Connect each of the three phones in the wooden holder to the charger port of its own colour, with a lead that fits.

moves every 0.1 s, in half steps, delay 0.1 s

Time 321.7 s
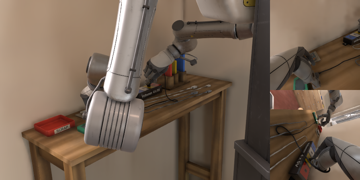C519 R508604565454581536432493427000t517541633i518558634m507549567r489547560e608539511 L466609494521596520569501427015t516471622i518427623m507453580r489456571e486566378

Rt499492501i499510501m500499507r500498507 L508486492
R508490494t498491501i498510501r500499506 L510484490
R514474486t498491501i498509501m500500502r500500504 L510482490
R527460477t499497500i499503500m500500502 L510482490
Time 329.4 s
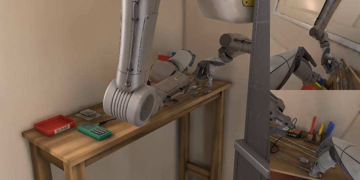C519 R564611569469594484441495581009t517532622i518569624m507547580r489543571e637562481 L546587551520554582442574465015t515471634i516428635m507453581r489456572e492572421

hold
hold
R498498498 L498498498
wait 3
R486502488
R473508477
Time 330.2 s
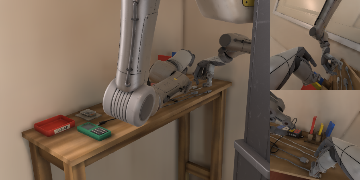C519 R563611569469594484441495581009t517532622i518569624m507547580r489543571e637562481 L546588551520554582442574465015t515471634i516428635m507453581r489456572e492572421

R467518473
R469524475
R481526483
R494522492
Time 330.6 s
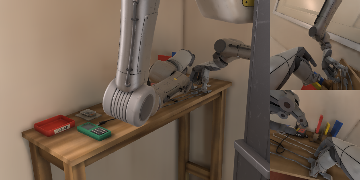C519 R557615565469594484441495581009t517532622i518569624m507547580r489543571e633565478 L546587551520554582442574465015t515471634i516428635m507453581r489456572e492572421

R502514498
hold
hold
Rt500501501i500498500
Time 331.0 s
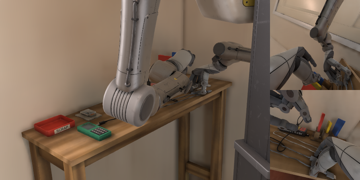C519 R557618564469594484441495581009t517532622i518569624m507547580r489543571e632565477 L546587551520554582442574465015t515471634i516428635m507453581r489456572e492572421

Rt501504501i501495500
R500502498500498500500
Rt501504500i501495500
Rt500501500
Rt500504499i500496498m500500499r500500499
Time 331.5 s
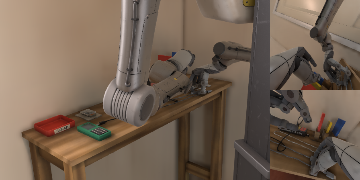C519 R557618564470594483441495580004t517535622i519565624m507547580r489543571e632565478 L546588551520554582442574465015t515471634i516428635m507453581r489456572e492572421

Rt501508498i501493496m500500497r500500497
Rt501511497i501490495m500500496
Rt501510497r500500497
Rt501510497m500500497r500500497
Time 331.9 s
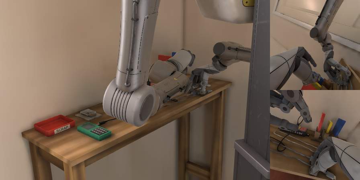C519 R557618564470594483440495580003t517536622i519563623m507547577r489543569e632565478 L546587551520554582442574465015t515471634i516428635m507453581r489456572e492572421

Rt501510497m500500497r500500497
Rt501510497m500500497r500500497
Rt501510497m500500497r500501497
R500500500
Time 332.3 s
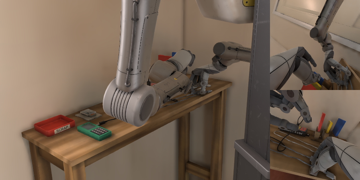C519 R557618564470594483440495580003t517536622i519563623m507547574r489543565e632565478 L546587551520554582442574465015t515471634i516428635m507453581r489456572e492572421

R500498500t501510497m500500497r500501497
R500496500
R500494498t501510497m500500497r500501498
R500492498t500507499i501494498m500501497r500501498
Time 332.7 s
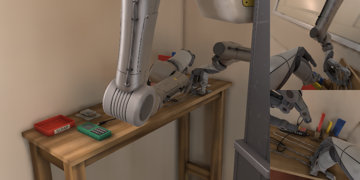C519 R556618564470594483440495580002t517536622i519563623m507547570r489545562e632565478 L546588551520554582442574465015t515471634i516428635m507453581r489456572e492572421

R500492498t500504499i500497499m500501498r500502499
R500488498t500504499m500501500r500501500
R500476498r500500501 L500496496
R500460498500500502500t500504499i501496498m500500502 L502496496502502498500
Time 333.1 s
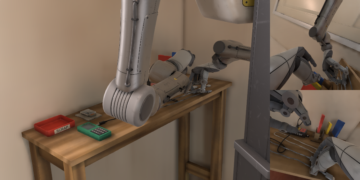C519 R556616564470594483440495580003t517536622i519564624m507548568r489546561e632565478 L546587551520554582442574465015t515471634i516428635m507453581r489456572e492572421

R498448498496500508500 L502496496
R496446496490502514500
R494458494483504519500
R494472494479506525500
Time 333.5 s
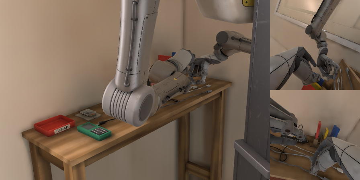C519 R556605563463590479442495581003t517536622i519564624m507548570r489546561e634564478 L546587551521553582442575466015t515471634i516428635m507453581r489456572e491572421

R494478494479506527500r500500501
R494480494479506525500
R494480494479506525500e492500502
R494480494479506525500e490500500
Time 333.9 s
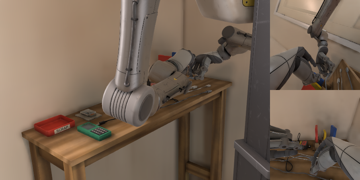C519 R554600562445577468446497584003t517536622i519564624m507548570r489546562e635564479 L547587551521553582442575466015t515471634i516428635m507453581r489456572e491572421

R492482492479506527500e492500500
R492482492479506527500e492502500
R494482494479504523500
R496484494481504521500
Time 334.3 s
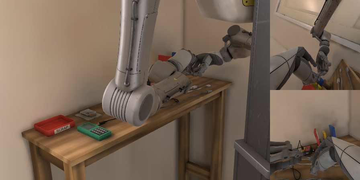C519 R551596560430559460450501587003t517536622i519564624m507548570r489546562e634564478 L546587551521553582442575466015t515471634i516428635m507453581r489456572e491572421

R496486494487504516500
R496490494492502512500
hold
R500498498498500502500
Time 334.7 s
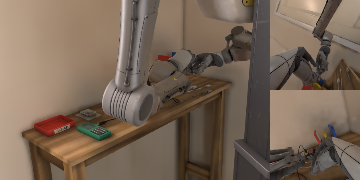C519 R550593559423547456452503588003t517536622i519564624m507548570r489546562e633565477 L546587551521553582442575466015t515471634i516428635m507453581r489456572e491572421

hold
hold
L504506506504494496500
L508514514508490492500t500498500i500502500
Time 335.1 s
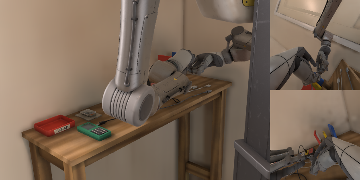C519 R550593559423547456452504588003t517536622i519564624m507548570r489546562e633565477 L546587551521553582443575466015t515471634i516428635m507453581r489456572e491572421

R500498498 L511518520506492494500t501495500i500505500
L509516524504496498500
L505510516i500503499
L500502504t501486496i502515495m500500497r500500498
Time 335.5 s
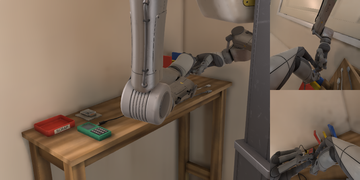C519 R551593559423547456452504588003t517536622i519564624m507548570r489546562e633565477 L549591556519549585447578467008t516467634i516432636m507453581r489456572e502573423

Lt500499500i500501500m499500500r501500500
Lt500493498i501507498m500500498r500500498
Lt501484494i503515494m500500497r500500497
Lt503470486i506528485
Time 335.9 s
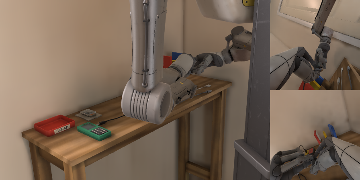C519 R550593559423547456452504588002t517537622i519563623m507548570r489546562e633565477 L548591556519549585447578467000t517461633i518439633m507453579r489456570e502573424

Lt503470485i505528485m500500497r500500497
Rt501504498i500497499 Lt503469485i505528485m500500497r500500497
Lt503470485m500500497r500500497
Lt503470485i505529484m500500497r500499497
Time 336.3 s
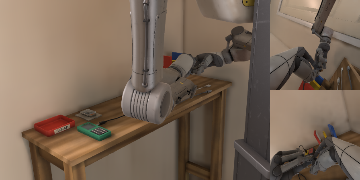C519 R550593559423547456452504588002t517537622i519563623m507548570r489546562e633565477 L548591556519549585447578467000t517459632i519441633m507452575r489456566e502573424

Lt503470485m500500497r500499497
Lt503470485m500500497r500499497
Ri500498499 Lt503470485m500500497r500499497
Rt500501500i500499500 Lt503470485m500500497
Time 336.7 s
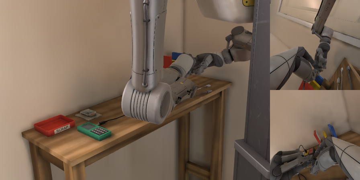C519 R550593559423547456452504588002t517537622i519563623m507548570r489546562e633565477 L548591556519549585447578467000t517459632i518441633m507452571r489455562e502573424

R502496500t500499500i500501500 Lt503470485m500499497r500499499
R518488509 Lt503470485r500499499
R533482521504498498500t500498500i500502500 L498498496t503470485
R535492531510498488500t499496500i499505500m500499503r500499503 L492498492496498504500t503470485
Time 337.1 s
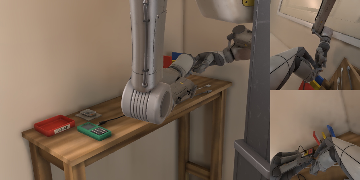C519 R553592561423547456452503588004t517536622i519564623m507548570r489546562e633564478 L548591556519549585447578467000t517459632i518441633m507451568r489454560e502573424

R529510537517498477500t499493500i499508500m500499506r500499505 L483496483490496512500t503470485
R519520537521498471500i499507500m500500507r500498507 L473494475483494519500t503470485
R515524536521498471500m500500506 L465492469481494523500t503470485
R513526536523496471500m500500504r500499504 L461494465479494525500t503470485
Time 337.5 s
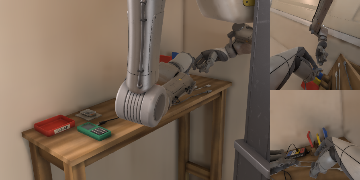C519 R559595569433564462451501587013t516529622i518571623m507547576r489544568e636561484 L544591552510558581441569458000t517459632i518441633m507451568r489454560e498573420

R513528536523496469500t500502500i500499500m500500503 L461494463477492525500t503470485
R513526536523498469500t500501500i500499500 L461494465475492525500t503470485
R515528534523498469500t500504499i500496499m500500499r500500499 L461494465475492527500t503470485
R513526532523498469500t500502500i500498500m500500501r500500501 L461496465477492527500t503470485
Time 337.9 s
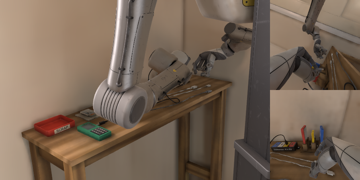C519 R563602578451583472448498585013t516530622i518571623m507547580r489543571e636558490 L535591544493572569432548444000t517459632i519441633m507451568r489454560e486571417

R511524530521498473500t500502500m499500500r500500501 L461496465477494527500t503470485
R509518524517498479500t500505499i501495499m500500498r500500498 L461494465475494527500t503470485
R506514514513498484500t500500501i500499500m500500501r500500499 L457496471475492527500t503470485
R504506506m500500501r500500501 L440500490477492525500t504470485
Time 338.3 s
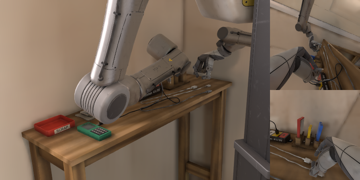C519 R566608585468593483446496584007t517534621i518568623m507547578r489544570e633556493 L525590536474579555428522434000t517459632i519441633m507451568r489454560e476568419

Rr500500502 L426506514481494521500t504470485
Rt500499500i500501501r500500501 L419508539488496514500t504470485
L418508557494498508500t504470485
L424508562t504470485
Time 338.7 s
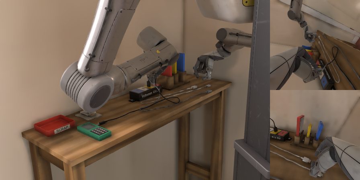C519 R566609586469594485445495584009t517532622i518569624m507547580r489543572e633556494 L508592541462581544429505430000t517459632i518441633m507451568r489454560e466563427

L434510558t504468484i506530483
R500496498 L457518537t504468484
L479526515t504468484
L496518504t504468484
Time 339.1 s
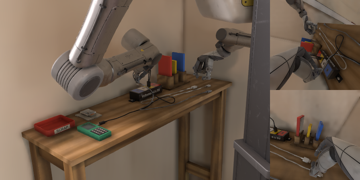C519 R566609586469594485445495584010t517532622i518569624m507547580r489543572e633556493 L496596551461581544429504430000t517458632i518441633m507451568r489454560e459558435

L500506498t504468484
Lt504468484
Lt504468484
Lt504468484i507531483
L504502498502498502500t504468484
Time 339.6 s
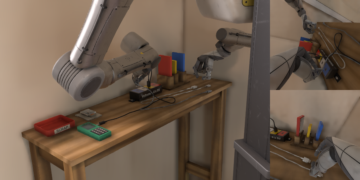C519 R566609586469594485445495584010t517532622i518569624m507547580r489543572e633556494 L496598551461581544429504430000t517458632i518441633m507451568r489454560e460558434

L506506498504498506500t504468484
L506508498506500506500t504467484i507532483
L504508496504500506500t504467484
L502508496t504467483i507532482
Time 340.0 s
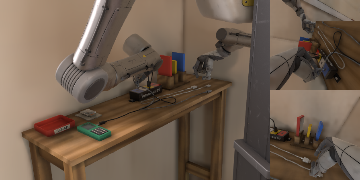C519 R566609586469594485445495584010t517532622i518569624m507547580r489543572e633556494 L496599552458579546429503430000t517458632i518441634m507451567r489454560e462560433

L500508498t504466483i507533481
L500508498t504466483
L500508498t504466483
L500506498t504466483
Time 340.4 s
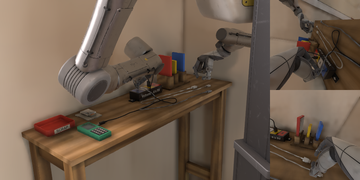C519 R566609586469594485445495584010t517532622i518569624m507547580r489543572e633556494 L497601551457578546429503429000t517458633i518441634m507451567r489454560e464561433

L500506498t504466483
Lt504466483
Lt504466482
Lt504466482
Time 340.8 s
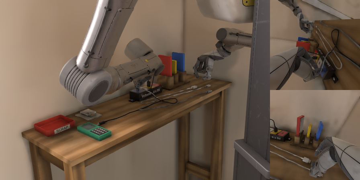C519 R566609586469594485445495584010t517532622i518569624m507547580r489543572e633555494 L497602551457577546429503429000t517458633i518441634m507451567r489454560e464561433

Lt504466482
L498506498t504466482
L498510498t504466482
L496514498t504466482
L496516500t504466482
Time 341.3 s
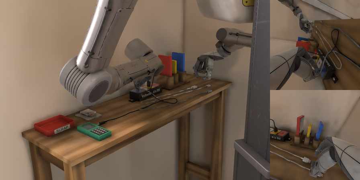C519 R566609586469594485445495584010t517532622i518569624m507547580r489543572e633555494 L497602551457577546429503430000t517458633i518441634m507451567r489454560e464561433

L494516500t504466483
L492518498t504466483
L492520498t504466483
L492522500t504466483i507534481
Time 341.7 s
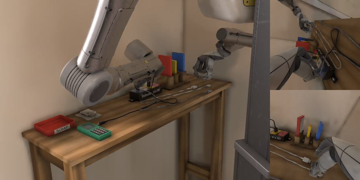C519 R566608586469594485445495584010t517532622i518569624m507547580r489543572e633555494 L497603552457577547429503430000t517458633i518441634m507451567r489454560e465561432

L494522500t504466483
L494522498t504466482
L494518498t504465482
Lt504465482
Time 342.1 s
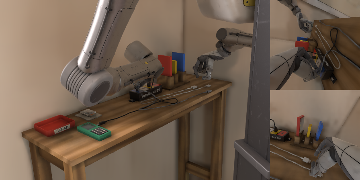C519 R566609586469594485445495584010t517532622i518569624m507547580r489543572e633555494 L496604552457577547429503430000t517458633i518441634m507451567r489454560e465562432

Lt504465482
Lt504465482
Lt504465482
Lt504465482
L494520498t504465482
Lt504465482
Lt504465482
L492522498t504465482
Lt504465482
Lt504465483
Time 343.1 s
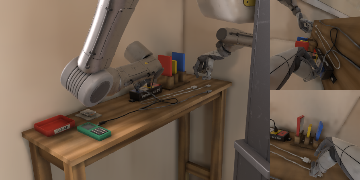C519 R566608586469594485445495584010t517532622i518569624m507547580r489543572e633555494 L496604552457577547429504430000t517458633i518441634m507451567r489454560e465562432

Lt504465483
Lt504465482
Lt504465482
Lt504465482
R498502502 L492520498t504466482
R500510510 L494512498t503475489i505525488m500500502r500501503
R501514518 L494504498t500494497i501506497m500501507r500501506
R502510514 L496502498t499508501i499493501m500503509r500503510
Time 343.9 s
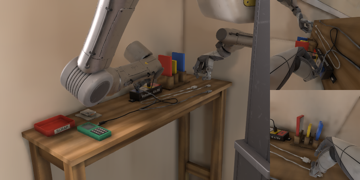C519 R567609587469594485445495584010t517532622i518569624m507547580r489543572e632555495 L496604551457577547429503430000t517458633i518441635m507451568r489454561e465562432

L496500496t498510501i499491501m500501509
L506484486t498510502i499491501r500501505
L519462477502500500500t499506501m499499504r500500502
L531444465i500499500
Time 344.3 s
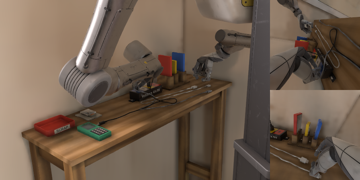C519 R566611589469594485445496584010t517532622i518569624m507547580r489543572e631554496 L496603551457578546429503429007t516466634i517432635m507453578r489457570e464562432

L541438461502500498500m500500501
L553448474508504488500t500499500
L560466490515508478500
L562484500517510475500
